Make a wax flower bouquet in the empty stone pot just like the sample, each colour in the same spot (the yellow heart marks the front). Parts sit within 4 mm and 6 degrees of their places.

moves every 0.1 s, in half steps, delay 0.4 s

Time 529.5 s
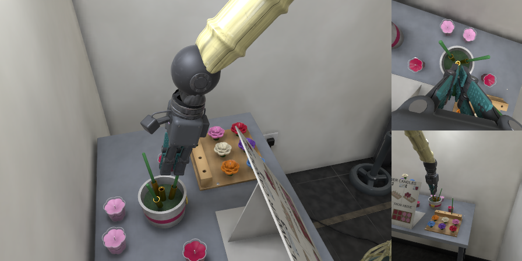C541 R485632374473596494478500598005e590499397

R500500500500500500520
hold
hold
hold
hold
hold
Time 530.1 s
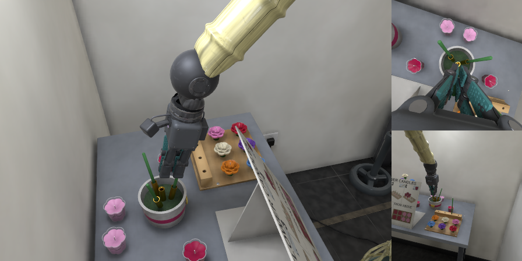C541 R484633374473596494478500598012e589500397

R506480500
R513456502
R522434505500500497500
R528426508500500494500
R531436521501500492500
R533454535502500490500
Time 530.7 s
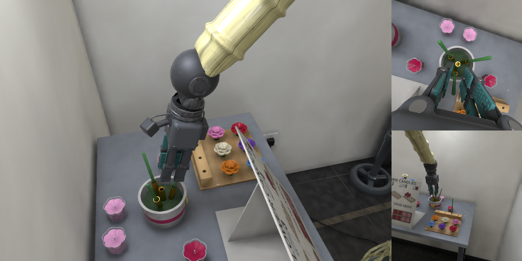C541 R485630374473596494478500598026e592498398

R524478561504500486500
R513498583504500483500
R501508599504500483500
R496508606504500483500
R493502603504500483500
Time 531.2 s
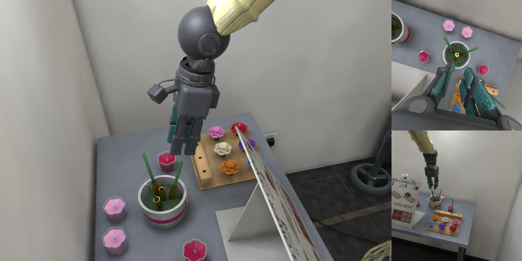C541 R492616379478597495478500598026e602492402

R494502597504500483500
R495510586504500486500
R496520569505500490500
R497522542503500495500
R500522518
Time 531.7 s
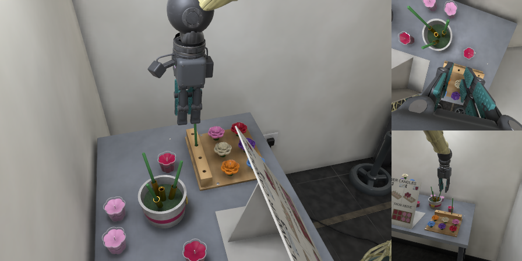C541 R493616404492600498478501598026e598494416

R500514506
hold
hold
R502498499
hold
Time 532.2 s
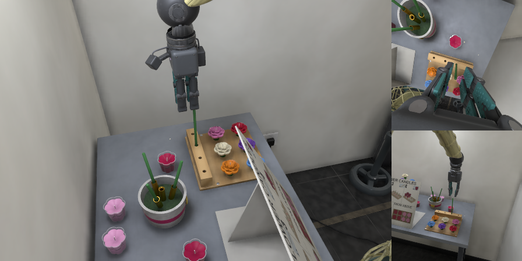C541 R492621420500600500478500598026e592498424

hold
R502516499
R503534500
R500544500
R500544500
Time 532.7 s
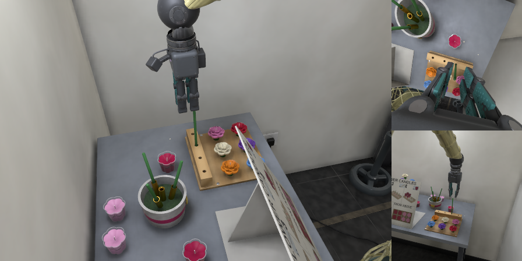C541 R492621420500600500478500598026e593498423

R502538499
R502530499
R500516500
hold
hold
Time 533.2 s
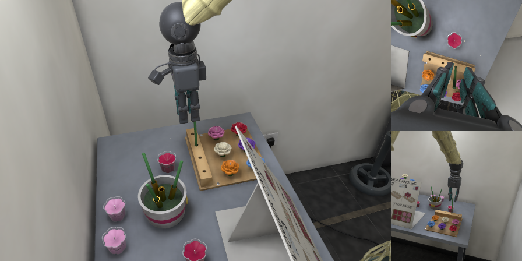C541 R492631420500600500478500598026e588501423

R502500499500500500474
hold
hold
hold
hold
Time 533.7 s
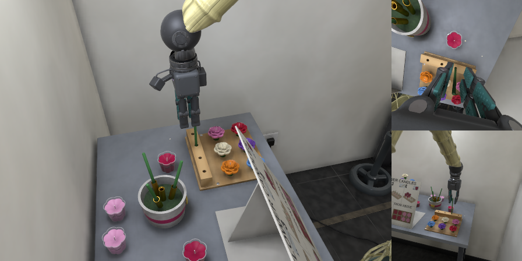C541 R492634420500600500478500598026e587502423

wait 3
R500476500
R500454500
R500434497
R498430491
R486432468
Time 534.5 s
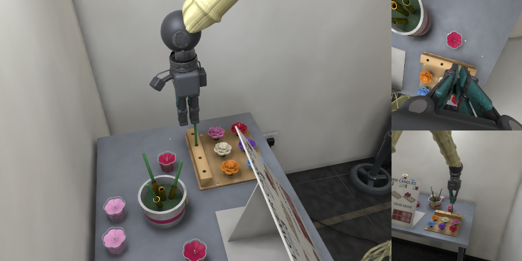C541 R492632420500600500478500598005e587501423

R476440441e507494471
R468458417e491502458
R464476405
R461484399
R461486402
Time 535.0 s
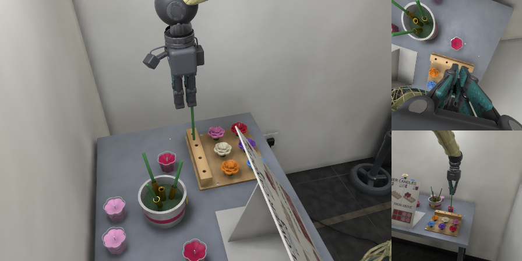C541 R490615413500600500478500598005e593497420

R462482403
R464480405
R468482414
R473492428
R482504455
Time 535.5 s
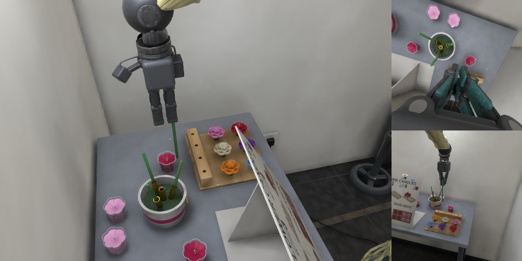C541 R479609388501600500478500598005e587501404

R490516477
R498514491
hold
hold
hold
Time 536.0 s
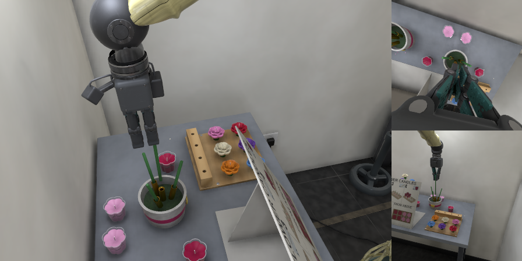C541 R473609371500600500478500598005e581505395

R500512503
R501524504
R501530504
R501530502
R500530500
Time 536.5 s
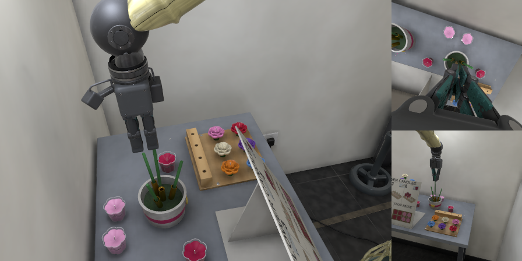C541 R473610371500600500478500598005e581506395

R500530500
R500528500
R502524499
R502514499
hold
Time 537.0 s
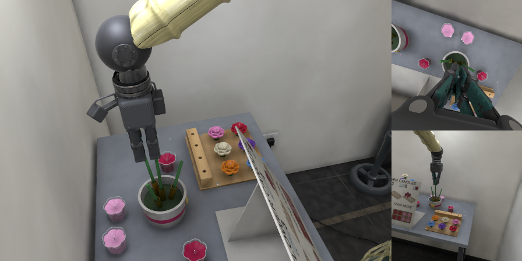C541 R473619372500600500478500598005e578508395

hold
R500500500500500500520
hold
hold
hold
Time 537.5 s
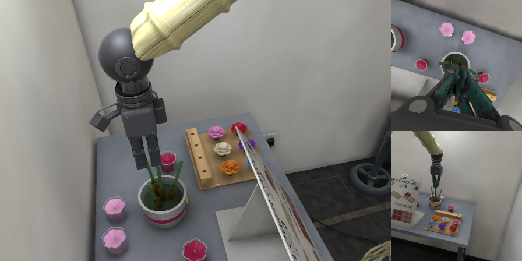C541 R473622372500600500478500598005e577509395

hold
hold
hold
hold
R502478499
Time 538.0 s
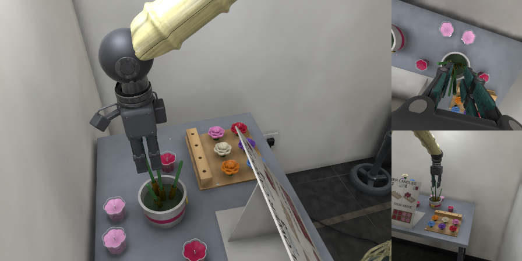C541 R473622372500600500478500598026e577509395

R503454500
R511434501
R525434502
R553454513
R577480526500500500503
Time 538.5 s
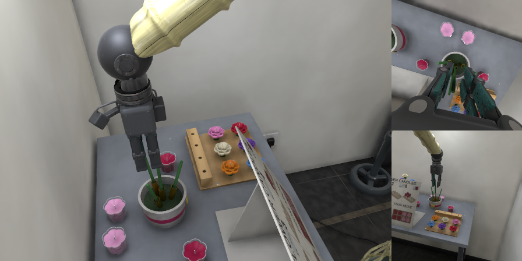C541 R473618372500600500478500598026e579507395

R588506541
R587526552502500499514
R579540562
R574544565502500499513
R571546568
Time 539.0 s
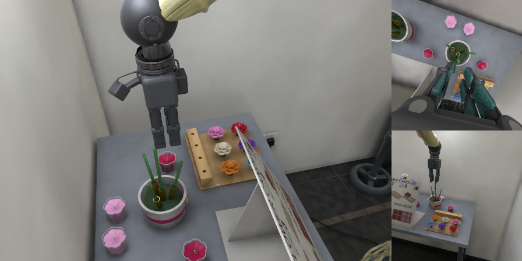C541 R489609377499600500478500598029e594497399

R567548566499498498509
R564550569
R561552571
R560556570
R557558567
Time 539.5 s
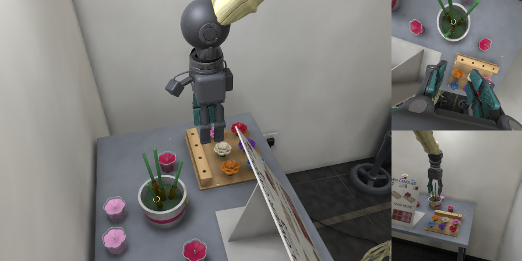C541 R508621395500600500478500598061e603491410

R554562567
R552564564
R541564551
R531560536
R518548521
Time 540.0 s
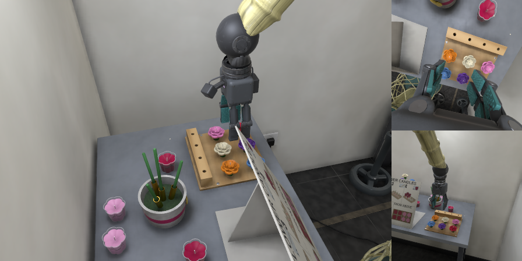C541 R524637413500600499477501597061e606491421

R508530509
R504514502
R502504499
hold
hold
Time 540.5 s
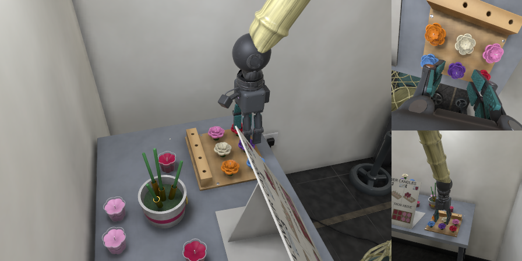C541 R531651422500600500477501597061e600495426

hold
R499514498
R499530498
R499540498
R500540500
R502534499
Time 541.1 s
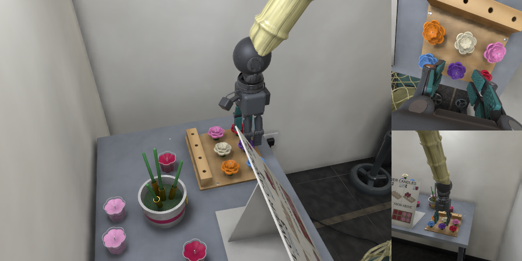C541 R531651422500600500477500597061e598495426

R502526499
R500514500
hold
hold
R502500499501500502481
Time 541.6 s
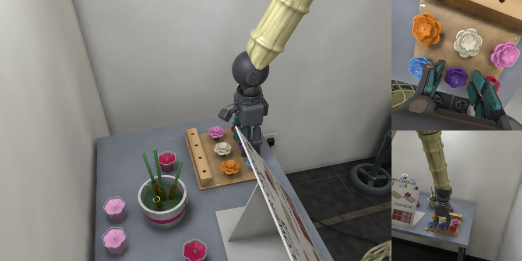C541 R531661422500600500477500597061e590500425

hold
hold
hold
hold
R499498498500500500497
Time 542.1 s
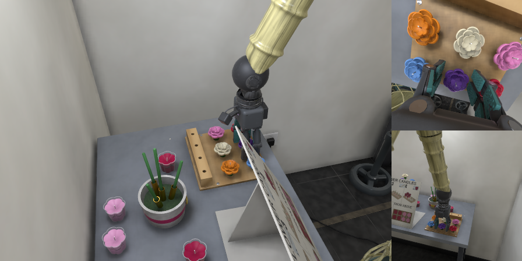C541 R531663422500600500477500597059e590500425

R500498500500500500497
R500500500
hold
R499496498
R500476500
R499452496
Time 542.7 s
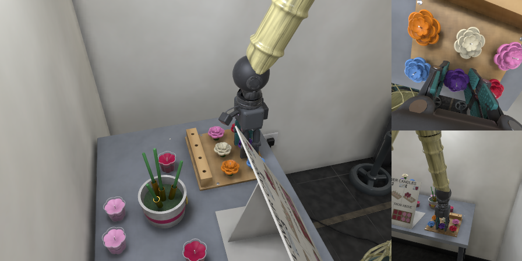C541 R531663422500600500477500597044e590500424

R489428483502498499500
R478414469503494497500
R465414453503492497500
R456420443505490496500
R450428438506488495500
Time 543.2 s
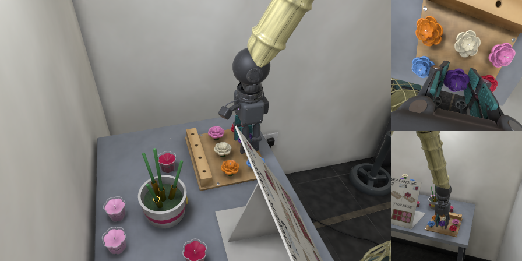C541 R531656421500600500477500597044e594498424

R446434433506486495500
R446436430505486496500
R444440432506484498500
R442442429507484496500
R439446429508484494500
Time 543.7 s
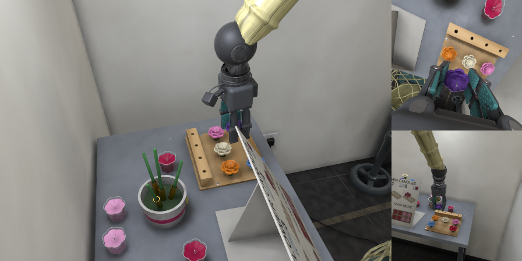C541 R518632406503600506467496594044e603492413

R438450427508482494500
R436454428507482496500
R434456425507482496500
R432462424507482496500
R429470424507484496500
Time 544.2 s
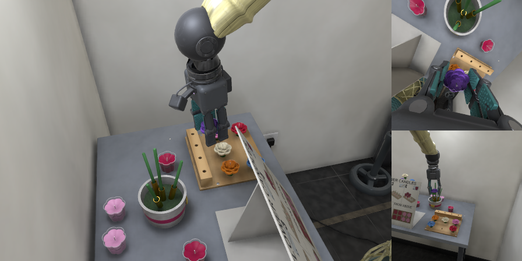C541 R503617387506599513453491588044e598494400

R428476425507484496500
R425488425506484495500
R426502429505486496500
R437524441506488498500
R452538459504490499500
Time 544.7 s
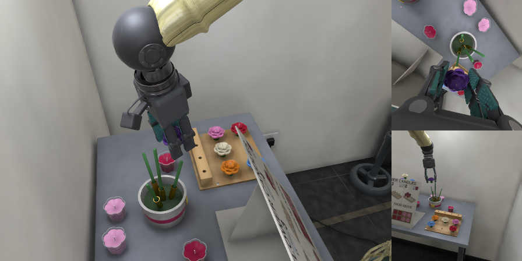C541 R484607367508597522439487578044e586504386

R473540478
R489534496
R498518504
hold
hold
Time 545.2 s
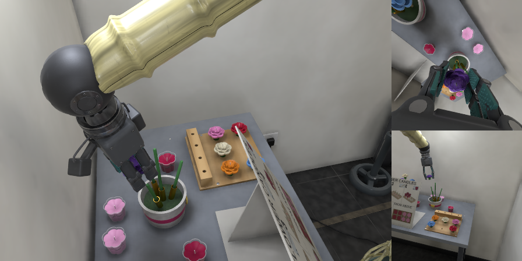C541 R470612353509596526432486572044e572518377

R510512512
R518524521
R517532523
R509534516
R503532510
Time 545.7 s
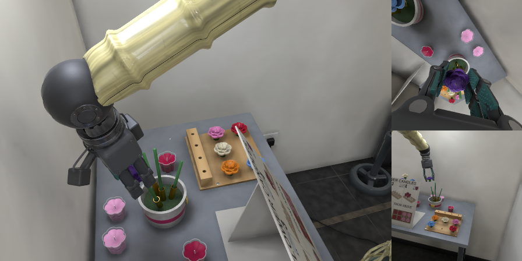C541 R470616354508596526432486572044e571518377

R504526507
R504524507
R502522506
hold
hold
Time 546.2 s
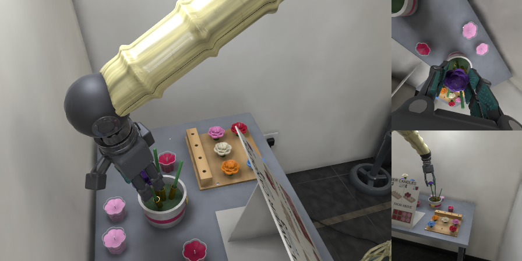C541 R473624358508596526432486572044e571518378

hold
R500500500
R500502500500500500518
hold
hold
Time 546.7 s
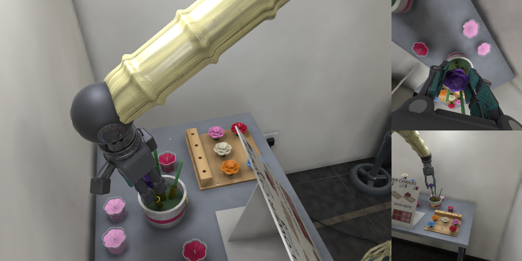C541 R473627359508596526432486572044e570518378

hold
hold
hold
R499474493
R497448487
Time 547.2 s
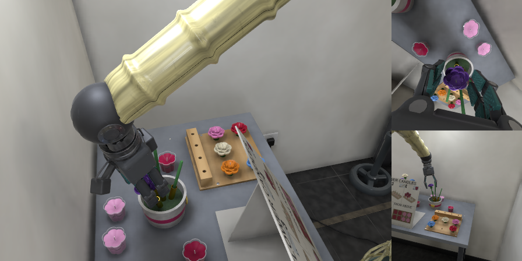C541 R473627359508596526432486572062e570518378

R499422490498504501500
R507416502497510503500
R524434532495514504500
R542466559495516504500
R556500578494520502500
R565524582493522504500
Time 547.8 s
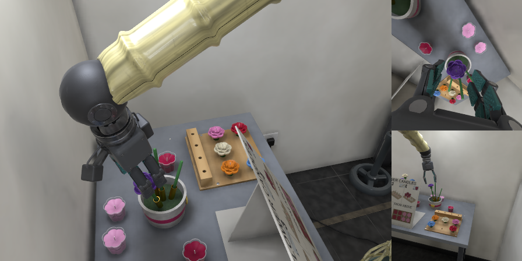C541 R473613358508597525434486574062e575514379

R569538578492524506500
R572542572492526506500
R576546564491526505500e540468547
R576548561491526505500e539472546
R581550557492526506500e540474537
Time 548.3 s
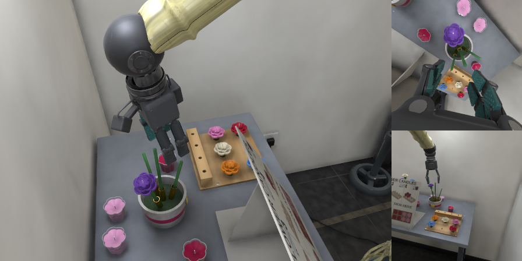C541 R488614377507598517450488586062e587502392

R584550555494526505500
R586552548494524505500
R585556544493522504500
R586558539493522504500
R582560535494520505500
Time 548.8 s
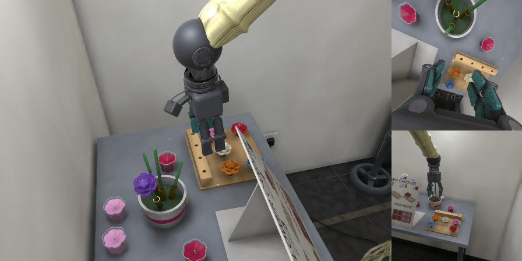C541 R509627393504600508473493596062e598494402

R570560527495516504500
R554558517497512503500
R533548511498508501500
R515534505
R506516500
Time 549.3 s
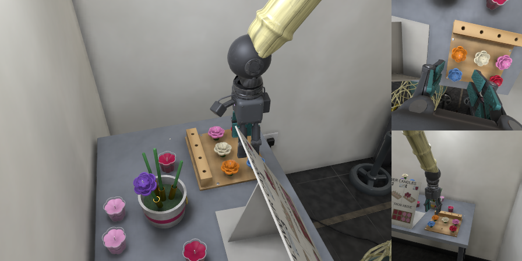C541 R531643403500600501491499600062e604491409

hold
hold
hold
hold
R500516497
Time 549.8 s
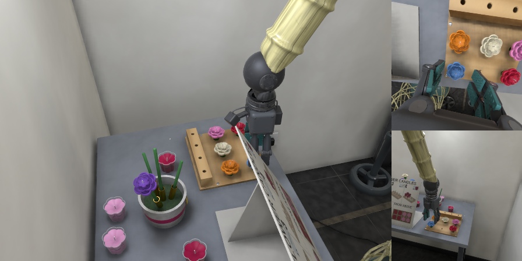C541 R535651405500600500495500600062e600493410

R499530496
R499540496
R499540498
R503534500
R501526502
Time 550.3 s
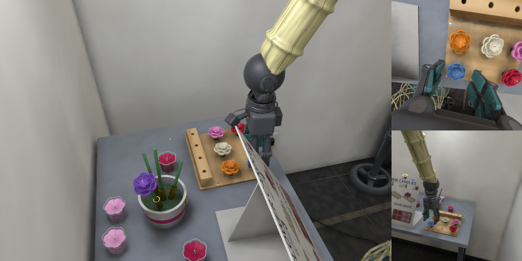C541 R535654404500600500495500600062e597494409

R500516500
hold
hold
R502498499500500500479
hold
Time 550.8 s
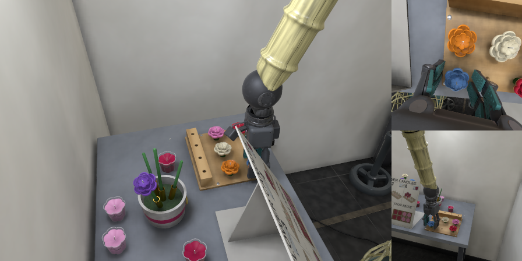C541 R535662404500600500495500600062e591498408

hold
hold
hold
hold
R500476500
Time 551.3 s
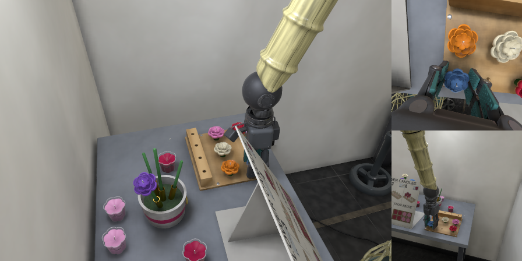C541 R535663404500600500495500600044e590498408

R497452500
R482430494499504498500
R460422490496506495500
R435428485495510491500
R419440482495512491500
R408452479494512492500
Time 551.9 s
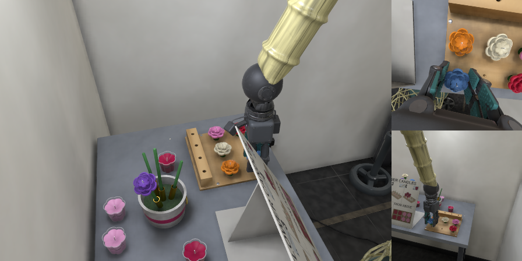C541 R534654404500600500496500600044e597494409

R405458476492514491500
R403460475492514491500
R403460475492514491500
R405458476492516491500
R407456477494514492500
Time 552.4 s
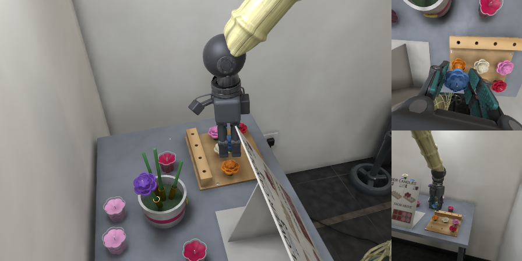C541 R512638399508600494507505600044e594496411

R407456477494514492500
R407454477494514492500
R407452477492512494500
R410454477493510495500
R421462478496508495500
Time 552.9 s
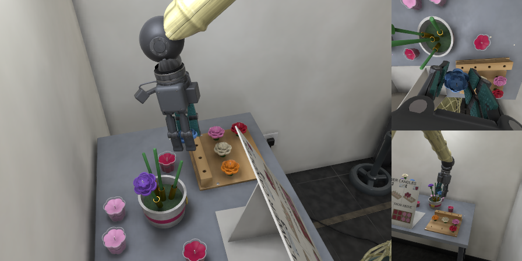C541 R487626393515598487521510597044e580506409

R436472481497506497500
R457490484
R478504490497504500500
R492508494
hold
